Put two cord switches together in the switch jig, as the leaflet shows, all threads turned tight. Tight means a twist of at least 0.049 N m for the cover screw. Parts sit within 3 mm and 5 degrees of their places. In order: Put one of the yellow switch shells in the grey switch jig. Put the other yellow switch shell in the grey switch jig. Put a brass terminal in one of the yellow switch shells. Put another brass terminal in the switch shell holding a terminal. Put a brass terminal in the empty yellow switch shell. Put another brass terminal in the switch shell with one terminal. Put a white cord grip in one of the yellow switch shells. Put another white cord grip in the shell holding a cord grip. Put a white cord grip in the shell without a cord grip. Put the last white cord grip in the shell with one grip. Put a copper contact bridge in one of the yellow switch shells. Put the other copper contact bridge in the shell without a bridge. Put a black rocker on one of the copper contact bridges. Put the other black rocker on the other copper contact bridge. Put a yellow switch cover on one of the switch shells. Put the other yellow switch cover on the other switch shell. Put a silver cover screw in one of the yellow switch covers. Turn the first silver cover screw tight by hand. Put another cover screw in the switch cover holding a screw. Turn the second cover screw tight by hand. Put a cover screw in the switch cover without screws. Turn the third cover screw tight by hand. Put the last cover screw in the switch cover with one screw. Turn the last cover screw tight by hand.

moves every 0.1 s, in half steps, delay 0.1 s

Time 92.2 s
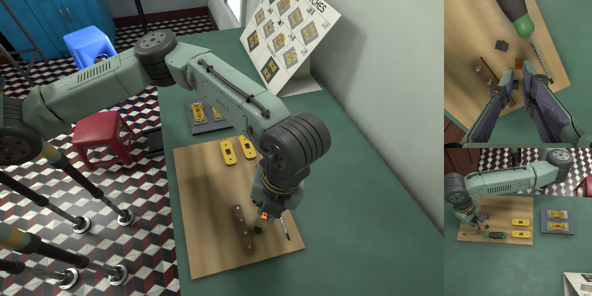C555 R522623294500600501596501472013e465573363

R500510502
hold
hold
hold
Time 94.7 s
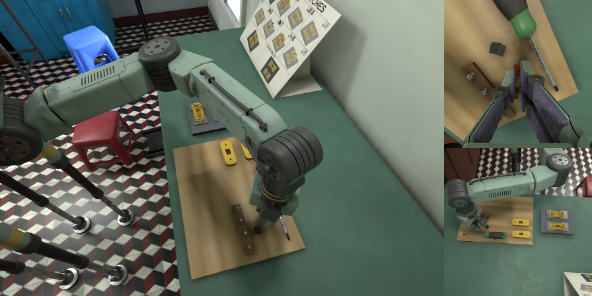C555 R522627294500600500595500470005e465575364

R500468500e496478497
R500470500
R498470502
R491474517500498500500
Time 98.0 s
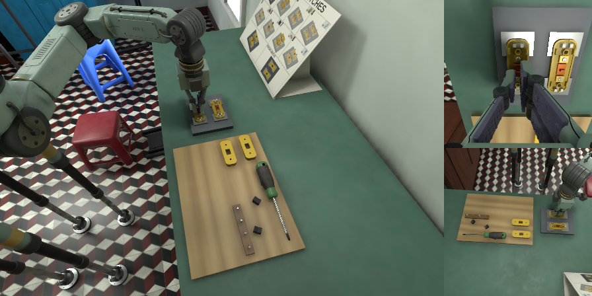C555 R477625380500600501597500524005e396578415

R500510500
hold
hold
hold
R500500500500500502510
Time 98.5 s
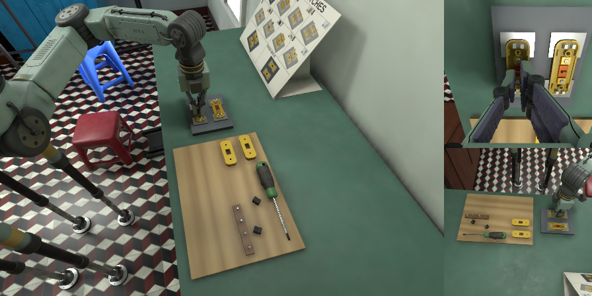C555 R477627380500600501597500524005e396579415

R500500500500500502507
hold
hold
hold
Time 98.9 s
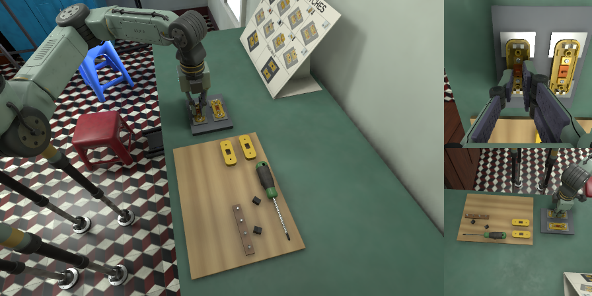C555 R477627380499600500597501524013e396579415

hold
R500488500
R501476496
R507470483500494498500
R516474462500488500507
R531480430500478500500e557472484
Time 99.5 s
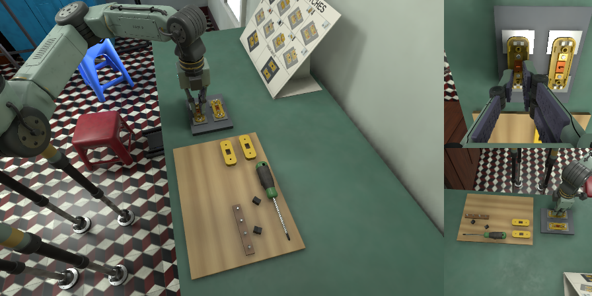C555 R478622378499600501596500527013e399576414

R543486403500470500500e581470476
R550492384500464500500e594468468
R551496380500462500500e597472460
R553500379498462498500e599470450
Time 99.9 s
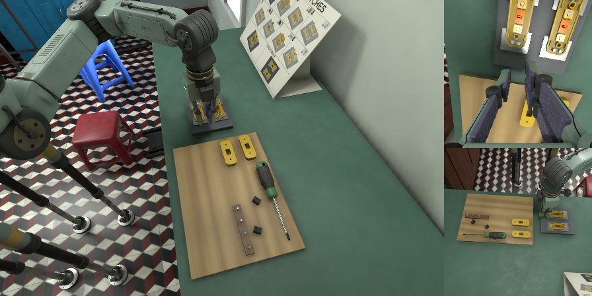C555 R487619358499600501588501547020e417570408

R551500378498462498500
R553500377498462498500
R553500377500462500500e596480428
R553500379500462500500e591480421
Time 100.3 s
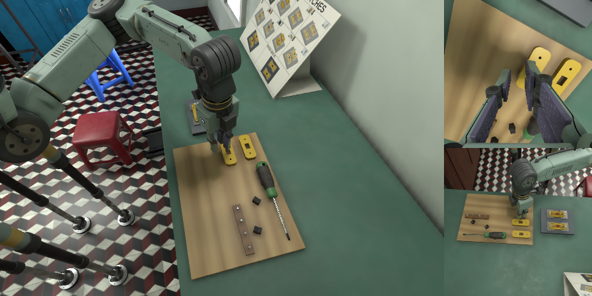C555 R498619333499600500573500568020e437565395

R553500377498460498500e586484414
R551502378498460498500e578490411
R553504377498462498500e576492400
R550506382500464498500e568498401
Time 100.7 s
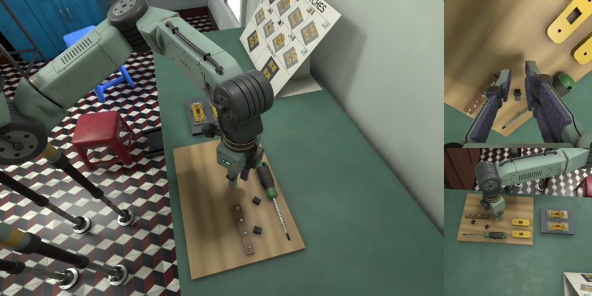C555 R508620308499600500551500586020e454562376

R546512394500466498500e557504407
R533522426498476498500e538510433
R521526455498484498500
R511522479
